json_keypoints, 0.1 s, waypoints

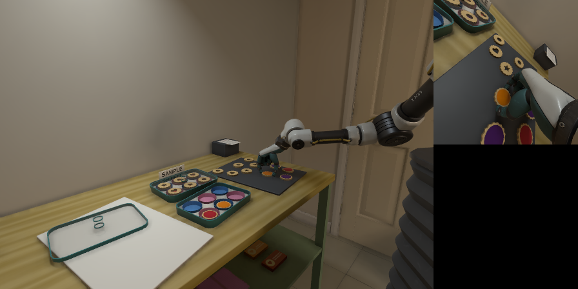R 426 -548 23, 0 0 -100, 87 -50 1, 30, tips 15 15 124, 15 76 125, 6 44 67, -10 41 59, -21 41 54. Base. Camera 480 440 411, 16 -95 -26, -99 -16 -3
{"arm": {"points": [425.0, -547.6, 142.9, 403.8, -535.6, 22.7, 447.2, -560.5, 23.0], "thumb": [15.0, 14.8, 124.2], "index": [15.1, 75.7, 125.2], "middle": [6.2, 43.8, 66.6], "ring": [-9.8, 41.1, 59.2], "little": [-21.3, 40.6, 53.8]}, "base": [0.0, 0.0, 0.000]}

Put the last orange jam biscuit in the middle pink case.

{"arm": {"points": [435.0, -536.7, 186.1, 419.2, -527.9, 66.1, 450.5, -545.8, 66.1], "thumb": [15.2, 20.4, 123.6], "index": [15.7, 69.8, 124.6], "middle": [6.2, 43.8, 66.8], "ring": [-10.4, 41.6, 58.2], "little": [-20.8, 40.1, 54.0]}, "base": [-0.3, -0.3, 0.000]}
